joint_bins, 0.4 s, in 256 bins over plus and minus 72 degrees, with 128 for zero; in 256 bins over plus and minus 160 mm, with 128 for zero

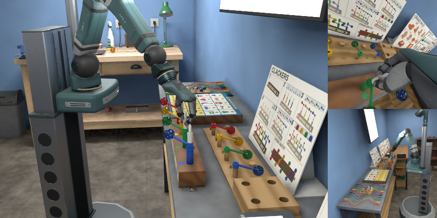R joints 33 20 116 6 3, 525 -279 154, 4 1 -100, 82 -57 2, 7, tips 15 33 124, 23 55 125, 6 56 125. Torso joints 618. Base. Camera 657 -1297 541, -19 93 -32, 98 19 -2

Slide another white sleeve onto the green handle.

127 125 127 132 128 38 128 118 130 129 134 129 128 136 130 128 128 128 128
